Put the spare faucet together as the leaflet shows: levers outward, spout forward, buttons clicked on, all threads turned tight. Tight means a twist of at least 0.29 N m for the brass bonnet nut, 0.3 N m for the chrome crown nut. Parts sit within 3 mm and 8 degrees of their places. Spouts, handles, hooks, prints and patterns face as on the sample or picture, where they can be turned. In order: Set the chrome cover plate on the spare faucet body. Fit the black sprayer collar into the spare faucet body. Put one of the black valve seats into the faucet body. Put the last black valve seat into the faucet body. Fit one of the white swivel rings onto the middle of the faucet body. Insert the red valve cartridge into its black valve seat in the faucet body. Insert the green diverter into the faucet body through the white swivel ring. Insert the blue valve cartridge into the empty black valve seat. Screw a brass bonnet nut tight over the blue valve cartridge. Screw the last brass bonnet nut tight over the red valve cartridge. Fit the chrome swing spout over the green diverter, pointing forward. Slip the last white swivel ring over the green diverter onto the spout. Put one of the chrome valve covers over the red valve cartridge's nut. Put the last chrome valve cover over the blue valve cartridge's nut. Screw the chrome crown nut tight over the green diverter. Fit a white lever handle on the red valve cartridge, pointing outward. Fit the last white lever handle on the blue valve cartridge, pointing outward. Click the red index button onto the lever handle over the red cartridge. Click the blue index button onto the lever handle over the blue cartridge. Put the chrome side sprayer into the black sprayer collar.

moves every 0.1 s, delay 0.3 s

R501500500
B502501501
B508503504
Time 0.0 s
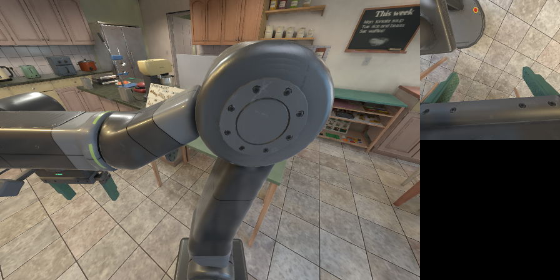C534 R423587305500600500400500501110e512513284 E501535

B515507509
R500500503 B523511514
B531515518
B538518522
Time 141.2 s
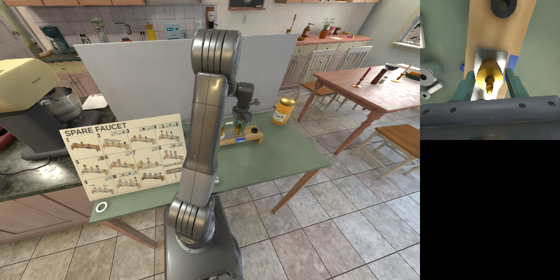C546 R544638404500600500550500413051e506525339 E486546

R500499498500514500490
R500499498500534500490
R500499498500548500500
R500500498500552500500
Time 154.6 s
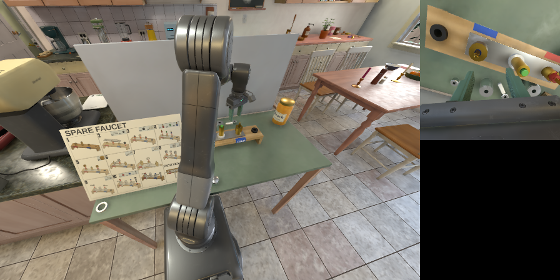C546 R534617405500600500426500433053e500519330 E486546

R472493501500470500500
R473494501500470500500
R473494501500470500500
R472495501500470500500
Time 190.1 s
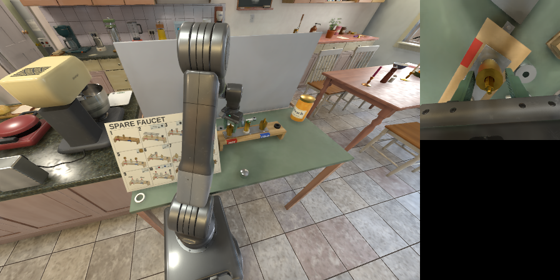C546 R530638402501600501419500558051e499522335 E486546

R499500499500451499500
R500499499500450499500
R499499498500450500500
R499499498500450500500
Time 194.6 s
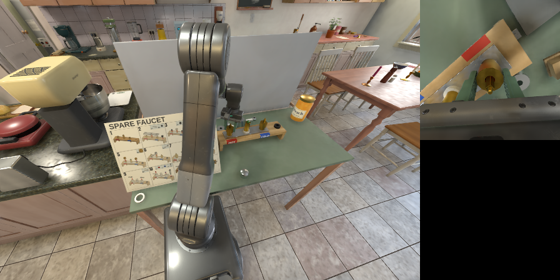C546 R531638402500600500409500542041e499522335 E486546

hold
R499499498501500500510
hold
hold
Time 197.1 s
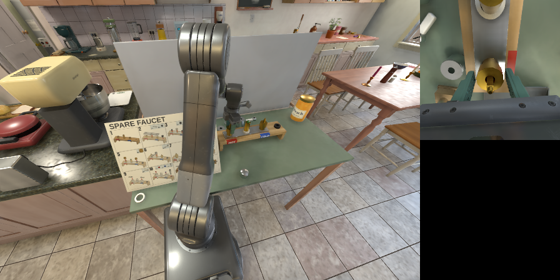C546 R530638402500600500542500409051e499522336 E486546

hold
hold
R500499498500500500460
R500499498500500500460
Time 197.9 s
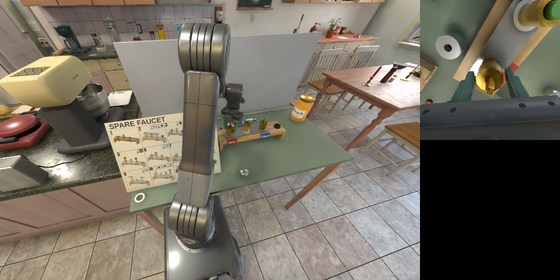C546 R530638402500600499579500439051e499522336 E486546

R499499498500502500490
R499499498500517500490
R499499498500536500500
R499499499500547500500
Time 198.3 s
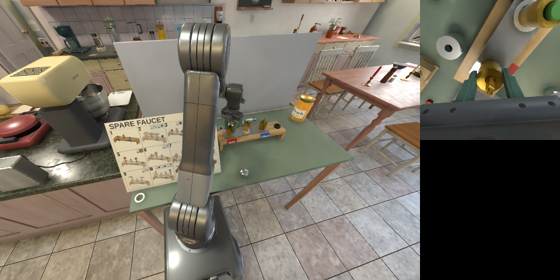C546 R531638402500600500579500439041e499522336 E486546

R499499499500549500500
R499499499500550500500
R499499499500550501500
R499499499500550501500
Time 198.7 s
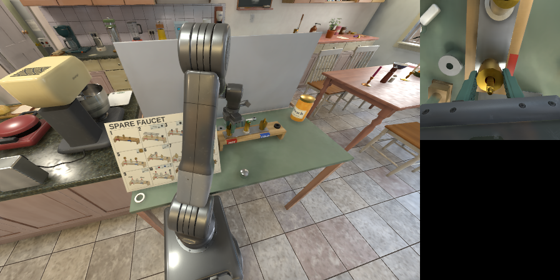C546 R531638402500600500537500407041e499522336 E486546

R499499499501550500500
R499499499501550500500
R499499499501550500500
R499499499501550500500
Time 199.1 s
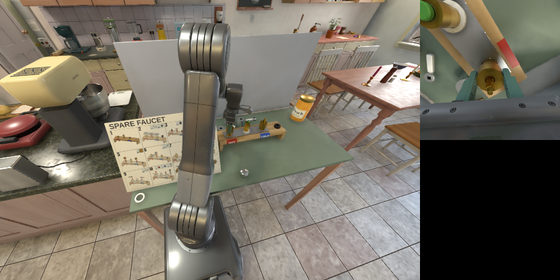C546 R531638402500600500465500406041e499522336 E486546

R499499499501550500500
R499499499501549500500
R499499499501549500500
R499499499501550500500
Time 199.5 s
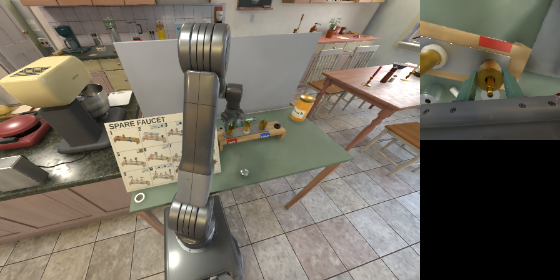C546 R531638402500600500411500455041e499522336 E486546

R499499499501550500500
R499499499501542500500
R499499499501531500500
R499499499501518500500
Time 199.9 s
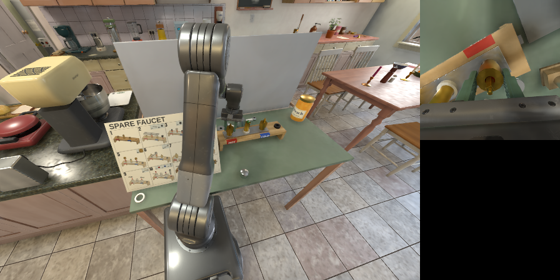C546 R530638402500600500401500517041e499522336 E486546

hold
hold
R499499499501500500510
hold
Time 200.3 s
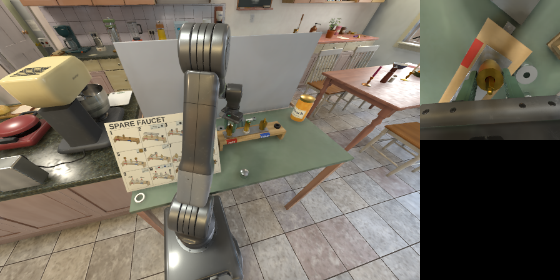C546 R530638402500600500421500561041e499522336 E486546

hold
hold
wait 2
R500499499501499500500
R500499499501483499500
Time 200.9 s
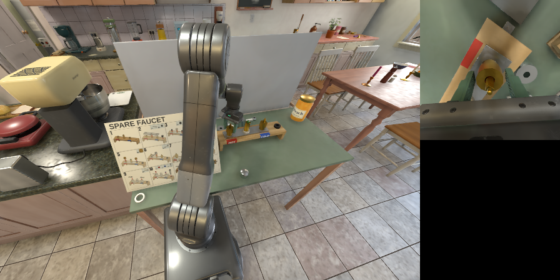C546 R530638402500600500421500561051e499522336 E486546

R499499499500464499500
R499499499500453500500
R500500499500450500500
R500500498500450500500
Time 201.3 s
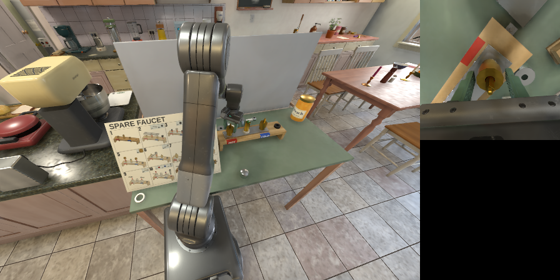C546 R531638402501600501412500547051e499522335 E486546

R499499498500450499500
R499499499500450499500
R499499499500451499500
R500499499500451500500
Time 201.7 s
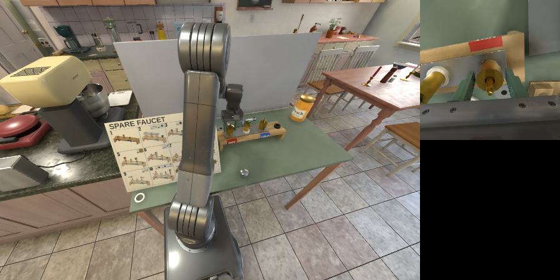C546 R530638402500600501403500476051e499522335 E486546

R500499499500450500500
R499499499500450500500
R499499499500450499500
R499499498500450499500
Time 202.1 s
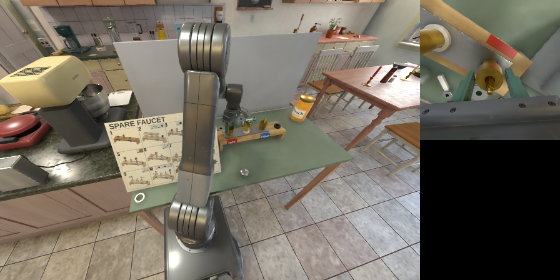C546 R530638402500600501437500422051e499522335 E486546

R499499498500450499500
R500499499500450500500
R500499499500451500500
R500500499500459500500
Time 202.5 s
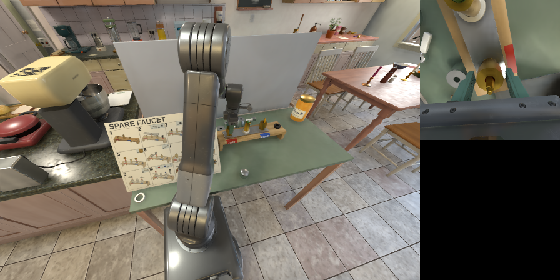C546 R530638402500600500515500401051e499522336 E486546

R499499498500469499500
R499499499500482500500
R499499499
R500500499500499500500
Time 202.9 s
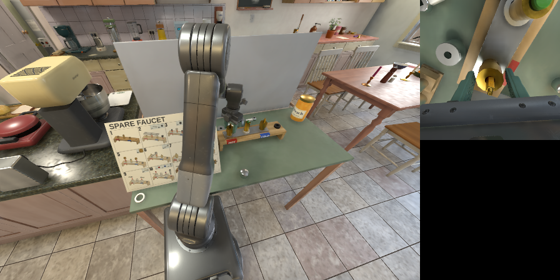C546 R531638402500600500572500431051e499522336 E486546

hold
R499499499500500500460
R499499498500501500460
R499499498500501500460
hold
R500499499500500500490
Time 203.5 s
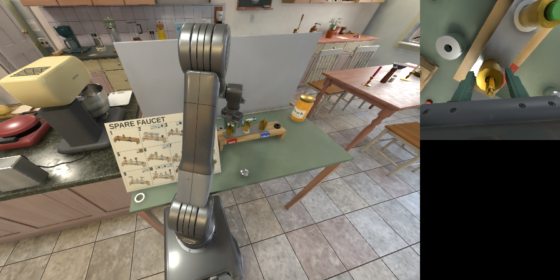C546 R531638402500600500579500439051e499522336 E486546

R500499499500500500490
R500499499500501500490
R499499499500516500500
R499499499500536500500
R499499499500547500500
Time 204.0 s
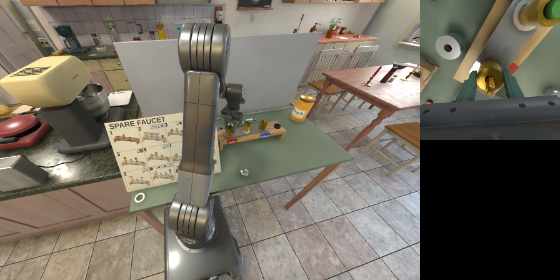C546 R531638402500600500579500438041e499522336 E486546

R500499499501550500500
R500499499501550500500
R500499499501550500500
R500499499501550500500
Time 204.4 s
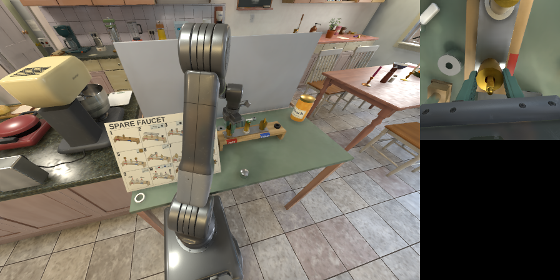C546 R530638402500600500537500407041e499522336 E486546

R500499499501550500500
R500499499501550500500
R500499499501550500500
R500499498501549500500
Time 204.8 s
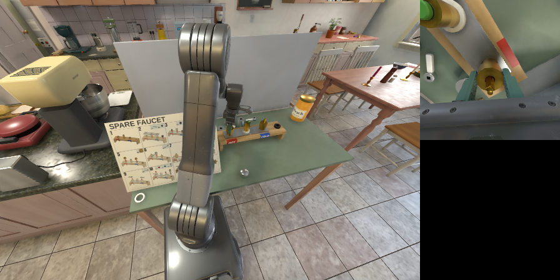C546 R530638402500600500473500404041e499522336 E486546

R500499498501549500500
R499499498501550500500
R499499498501550500500
R499499498501550500500
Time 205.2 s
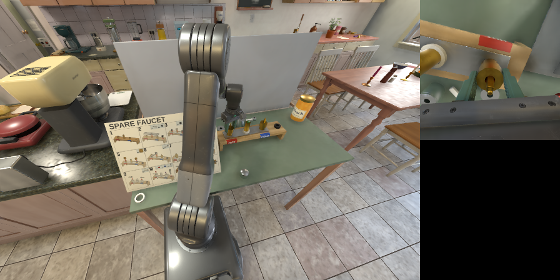C546 R531638402500600500411500454041e499522336 E486546

R499499498501549500500
R499499498501542500500
R499499498501531500500
R499499498501518500500
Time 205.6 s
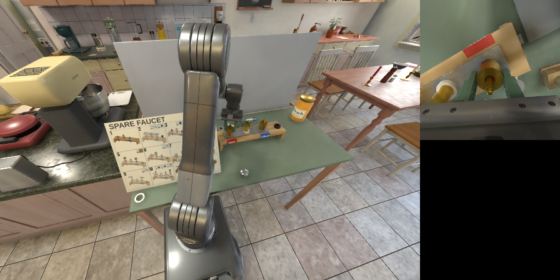C546 R531638402500600500401500517041e499522336 E486546

hold
hold
R499499498501500500510
hold
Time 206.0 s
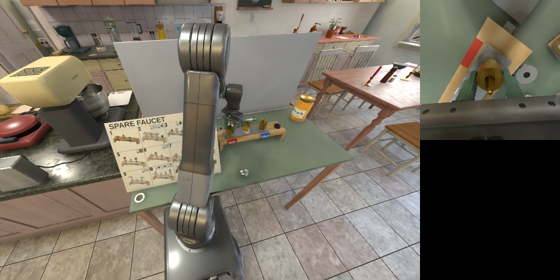C546 R531638402500600500421500561041e499522336 E486546

hold
hold
R499499499501498500500
R499499500500483499500
R499499499500464499500
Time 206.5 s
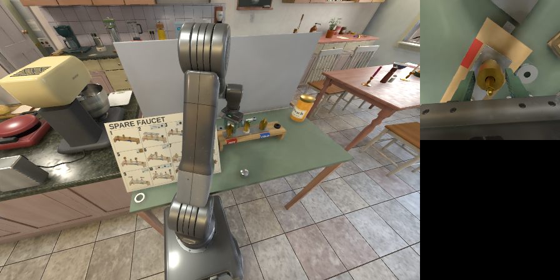C546 R531638402500600501421500562051e499522336 E486546

R499499499500453500500
R499499499500450500500
R499500499500450500500
R499500498500450500500
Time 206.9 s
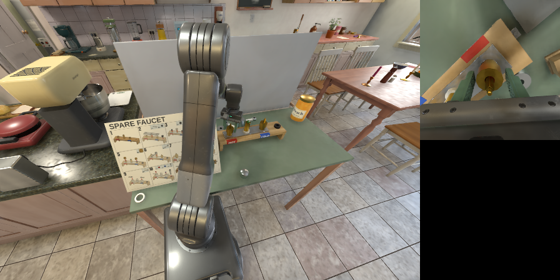C546 R530638402501600501405500531051e499522335 E486546

R500499498500450499500
R500499499500450499500
R499499499500450500500
R499499499500451500500
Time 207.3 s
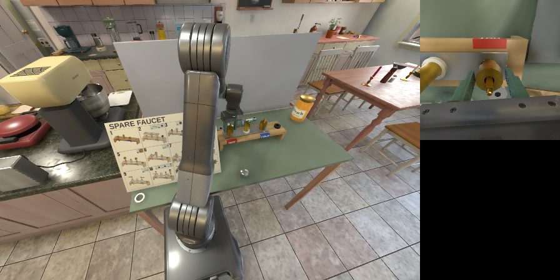C546 R530638402500600501409500458051e499522336 E486546

R500499499500451500500
R500499499500450499500
R499499498500450499500
R499499498500450500500
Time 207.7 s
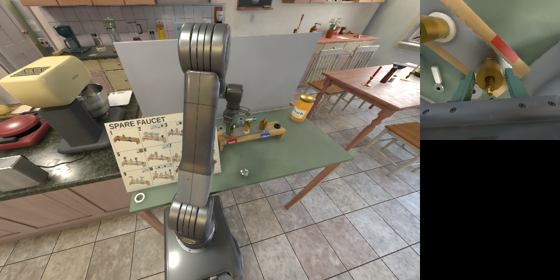C546 R530638402499600501460500408051e499522336 E486546

R499499499500450500500
R500499499500451500500
R500499499500459499500
R500500499500469500500
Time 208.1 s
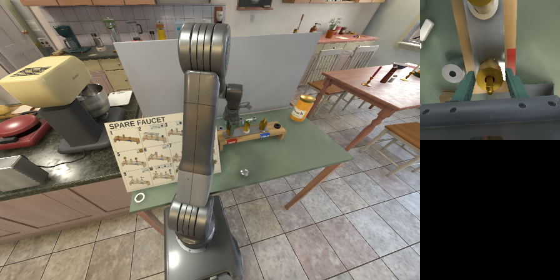C546 R530638402500600500533500406051e499522336 E486546

R499500499500482500500
R499499498500493500500
hold
hold
